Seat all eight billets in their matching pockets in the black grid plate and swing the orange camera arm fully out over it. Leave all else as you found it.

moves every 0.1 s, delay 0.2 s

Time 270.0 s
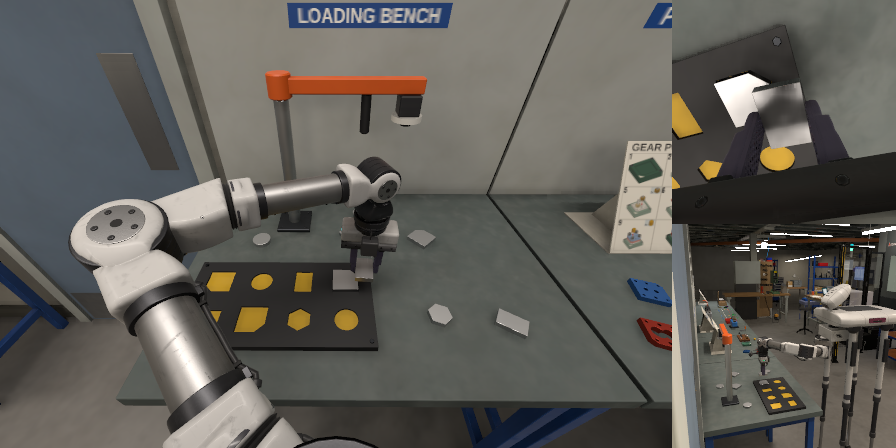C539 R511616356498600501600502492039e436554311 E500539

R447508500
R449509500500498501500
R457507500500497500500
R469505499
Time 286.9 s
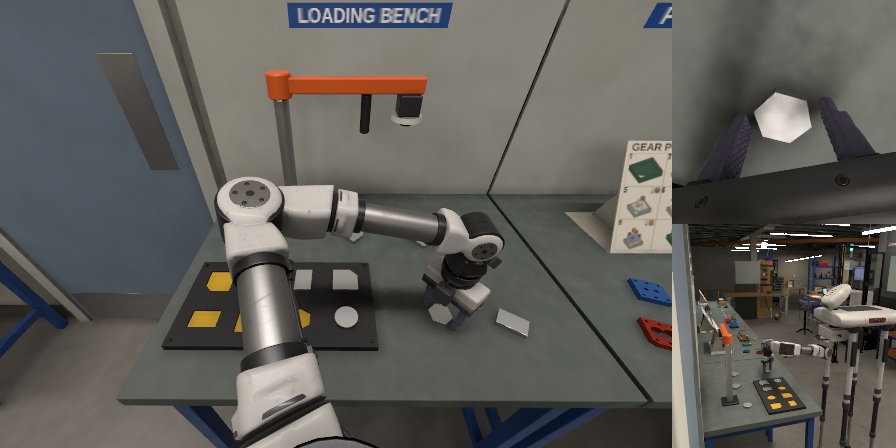C539 R555631336500600500560500420064e466557331 E500539

hold
hold
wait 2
R500489500
R498477500
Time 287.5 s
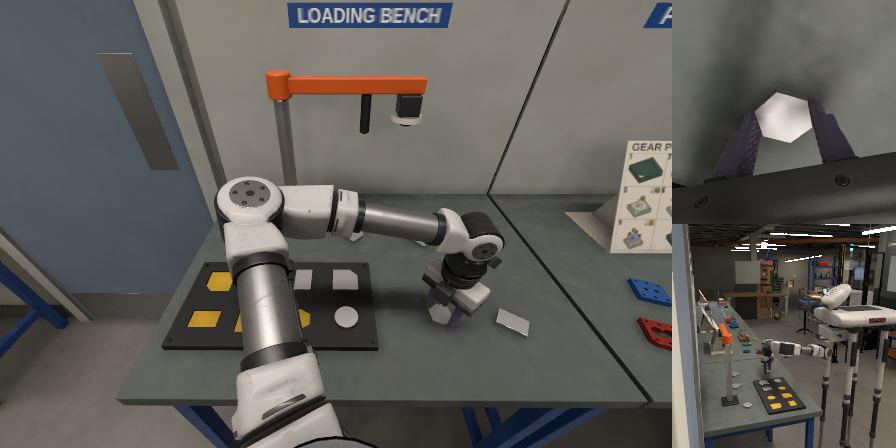C539 R555631336500600500560500420045e466557331 E500539

R487471499
R474473499500501500500
R461478498500502500500
R452484497500502500500
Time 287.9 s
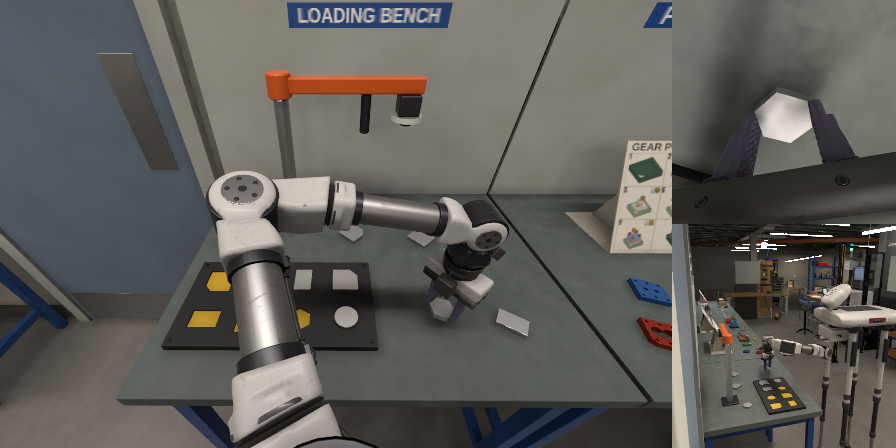C539 R553624336500600500560500420045e464554329 E500539

R447489497499502501500e452501470
R445492497499503501500
R445495497500503501500
R445498497500503501500
